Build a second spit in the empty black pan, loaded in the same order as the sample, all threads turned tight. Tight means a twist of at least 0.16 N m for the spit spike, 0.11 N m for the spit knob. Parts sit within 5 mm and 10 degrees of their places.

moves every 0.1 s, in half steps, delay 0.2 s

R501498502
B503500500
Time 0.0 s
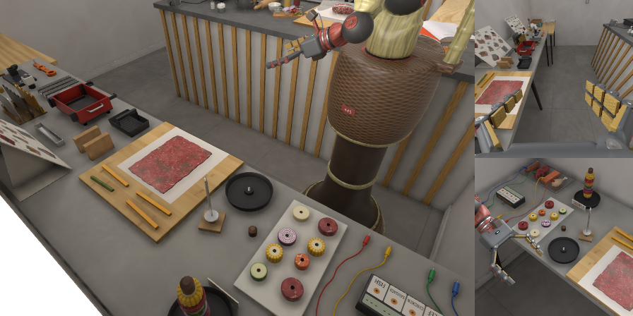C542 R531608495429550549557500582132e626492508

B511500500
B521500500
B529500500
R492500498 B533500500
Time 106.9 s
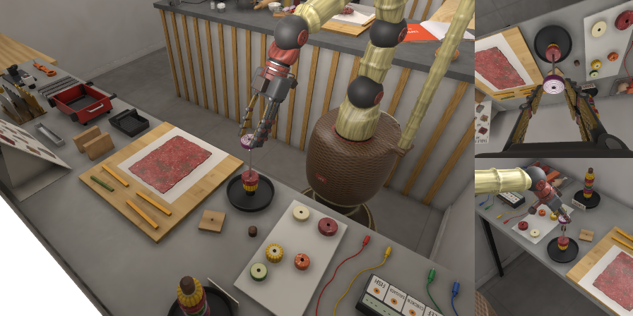C542 R505627412464589471562500422049e609540496

hold
hold
hold
R502502503
R501510502
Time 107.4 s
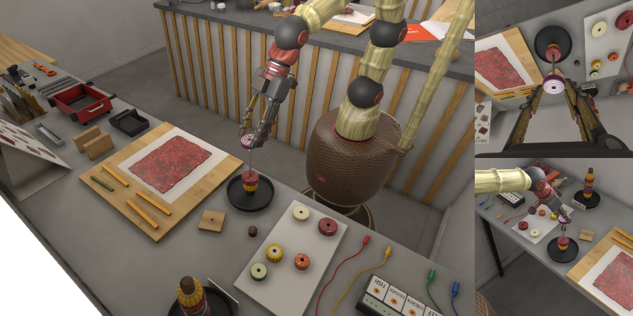C542 R505627412464589471562500422049e609540496

R501516502
R501518502
R502518503
R500520504
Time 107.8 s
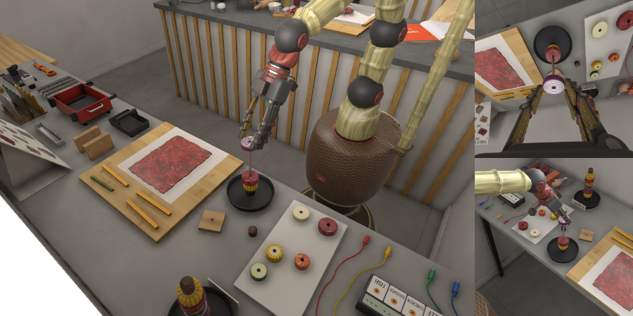C542 R505629412464588471562500422049e608540496

R500530504
R501542502
R501558502
R501572502
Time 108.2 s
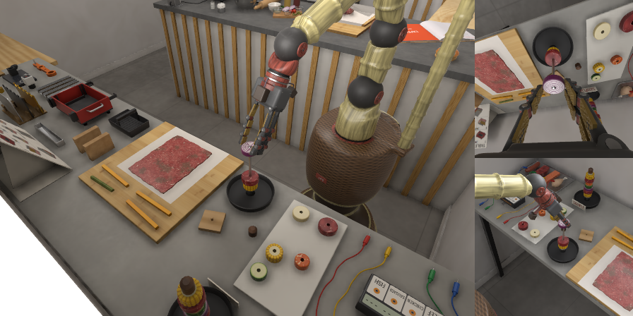C542 R505635412464589471562500422049e607541495

R501572502
R501562502
R501550502
R501538502
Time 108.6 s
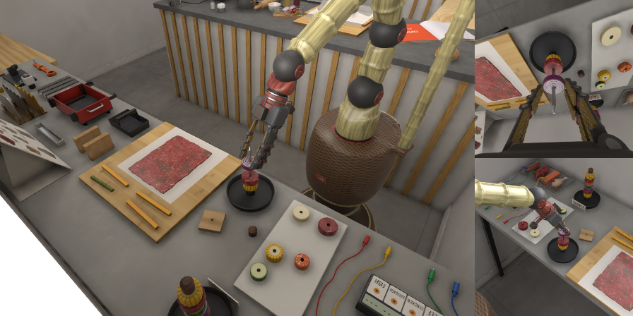C542 R505651412464589471562500422049e602543491

R501522502
R501512502
hold
hold
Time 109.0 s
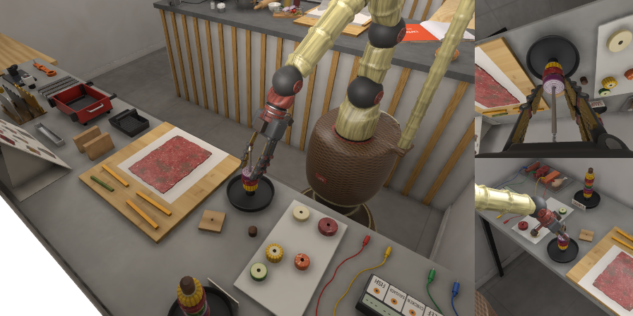C542 R505658412464588471562500422049e600544489

hold
R501496502500500500512
hold
hold
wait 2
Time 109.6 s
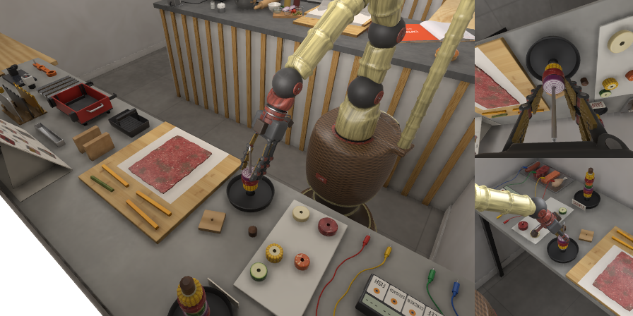C542 R505659412464589471562500422049e600544489

hold
R500498504
hold
R507496507
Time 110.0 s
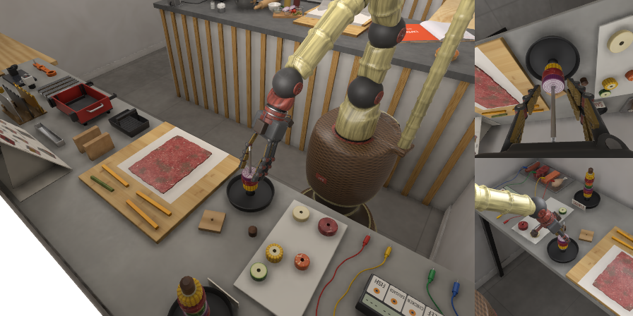C542 R505659412464589471562500422061e600544489

R516490514
R530482526
R545474538
R554476530500498500500
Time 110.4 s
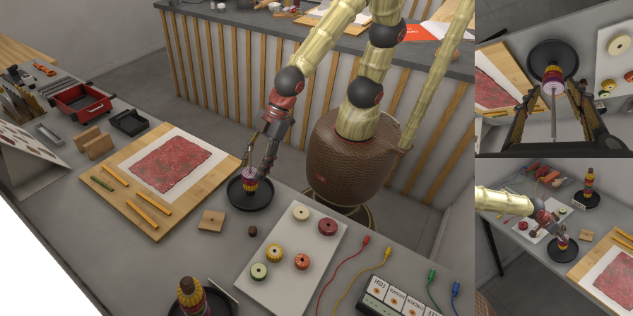C542 R507658413464589471562500422061e601544490

R552482508499496498500
R547494473499494498500
R543502437500492500500
R533510413498490501500
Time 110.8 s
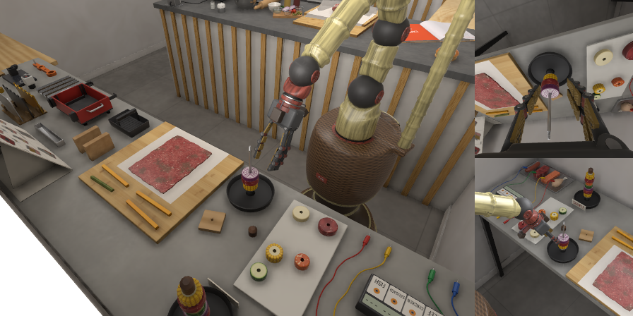C542 R519654416464588469564499423061e611542498

R518510397498488501500
R500512391497488499500
R485510389497488499500
R477512392496486500500
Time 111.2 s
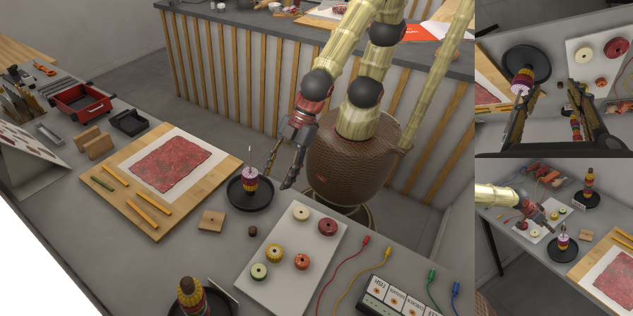C542 R524657398465588467569500428061e607543491

R471510393497486502500
R467510395497486502500
R466510394497486502500
R466512401495488503500
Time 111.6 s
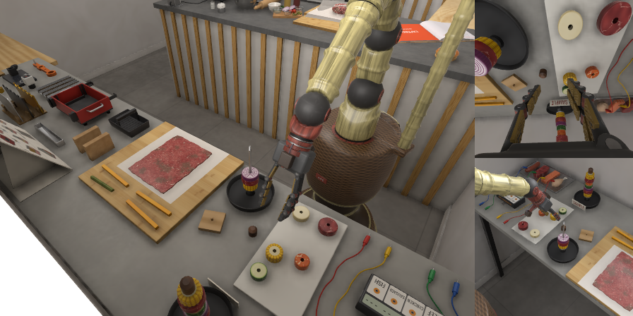C542 R518660371469588463576500435061e594549470

R469512409494490501500
R473516427496490500500
R479524447497492502500
R486526471
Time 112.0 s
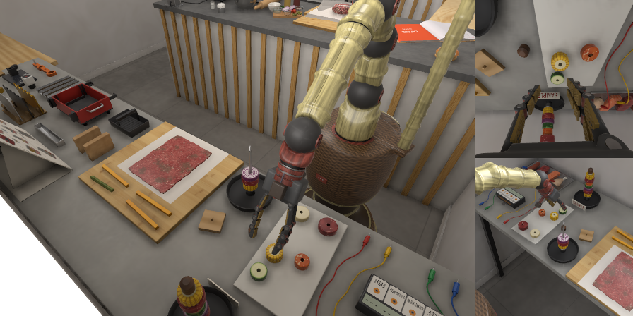C542 R512664352471587460581499441061e587556459

R494518490
R497508499
R498502504
hold
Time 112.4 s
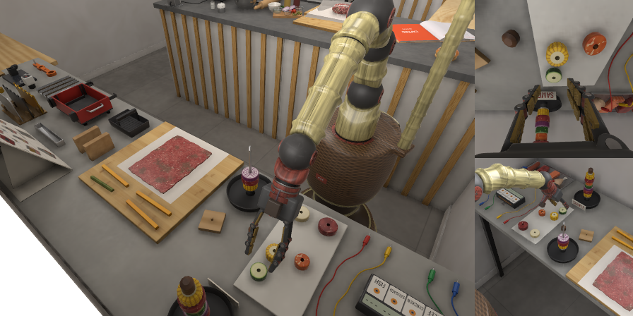C542 R510669346472586458582500443061e583561452

hold
hold
R501496502
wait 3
R497506499500500500495
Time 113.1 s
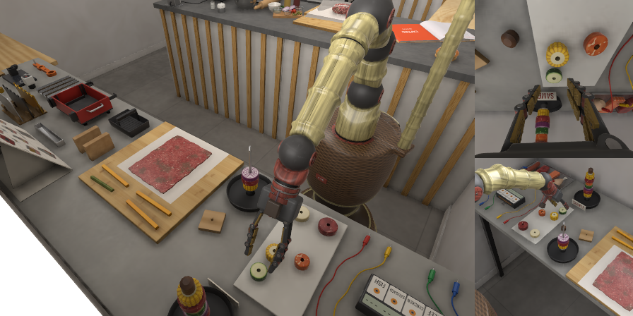C542 R510670346471586458582500443061e582561452

R495516496
R496528493
R495532492
R496528493
R498520497
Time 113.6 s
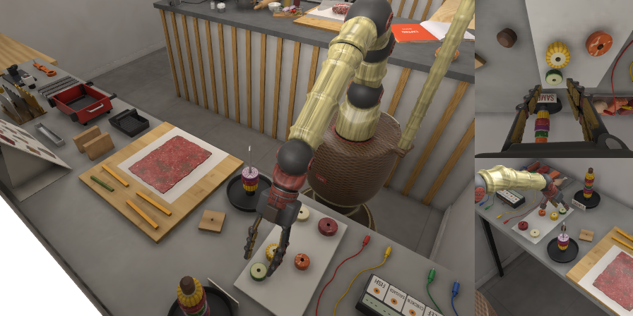C542 R509675344472586459582500443056e580564449

R500514500
R499506503
R499500503
hold
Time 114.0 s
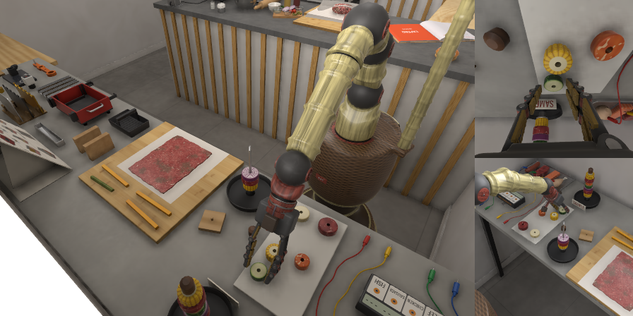C542 R508679343471586458582500443056e579566447

hold
hold
R501496502499500498483
hold
R499496503
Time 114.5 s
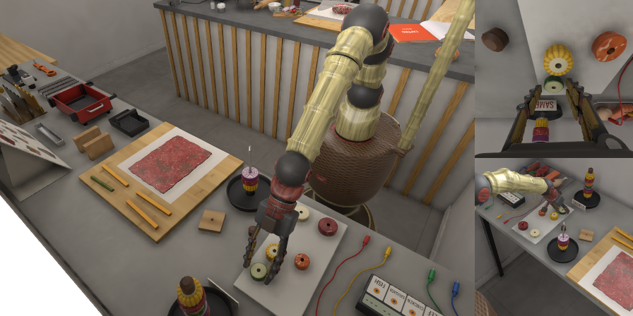C542 R508680343471586458582500443056e579566447

hold
hold
hold
hold
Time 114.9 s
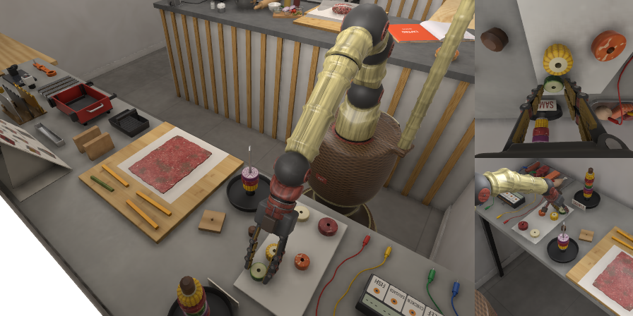C542 R508680343472586458582499443044e579566447

hold
R500490504
R500478504
R500454504
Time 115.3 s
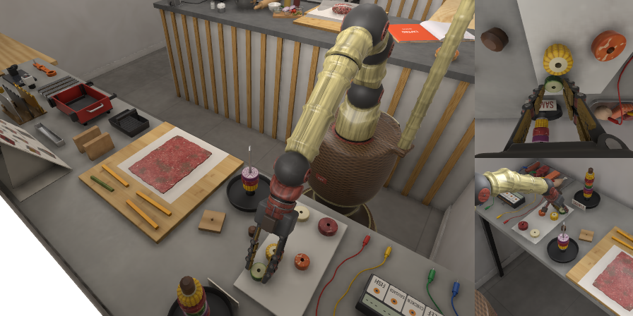C542 R508680343472586458582499443041e579566447

R500428507
R499414522500502500500
R498414546500506500500
R499420569500510500500
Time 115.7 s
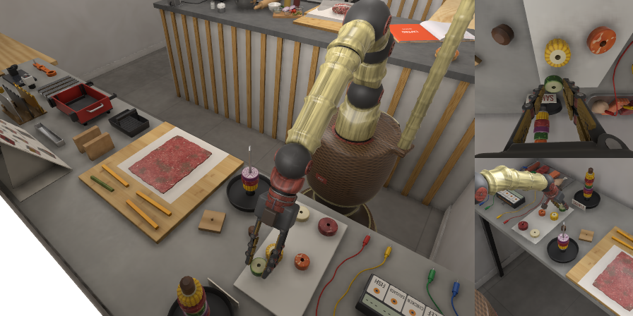C542 R508669344472586458582499443041e582561452

R498424584500514500500
R497428589500514500500
R495430590502514499500
R495430590502514499500
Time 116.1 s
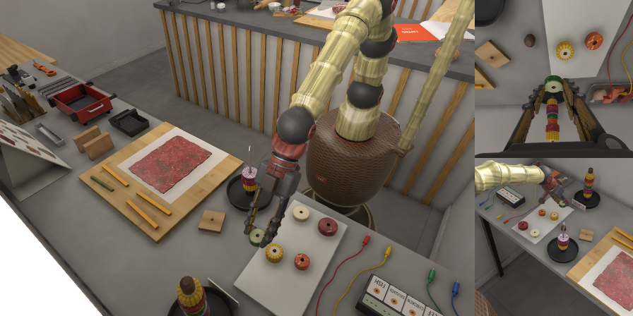C542 R507655356469586459578499438041e587554462

R495430590502516499500
R496430592502514499500
R496430592502514499500
R495434593500514500500
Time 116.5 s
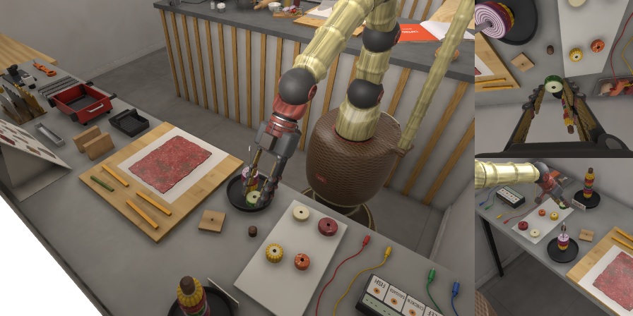C542 R506640375465586463571499430041e595546476

R496440595500512500500
R496454592503510501500
R498472586
R496490573
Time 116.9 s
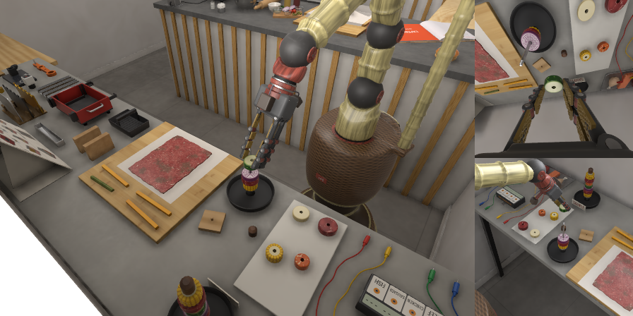C542 R505625397462586466564498423041e606541492

R498504558502502499500
R498510539
R500514519
R500508507
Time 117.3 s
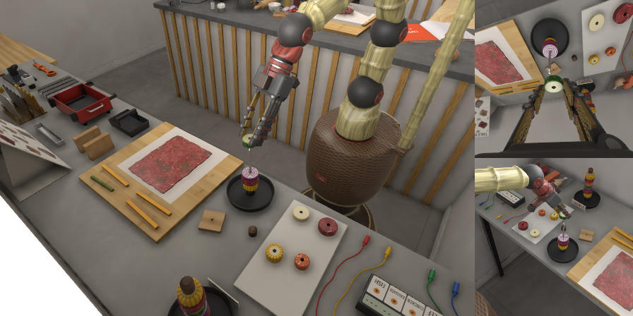C542 R505624411461586468563499422041e611540498

hold
R501498502
R502498503
hold
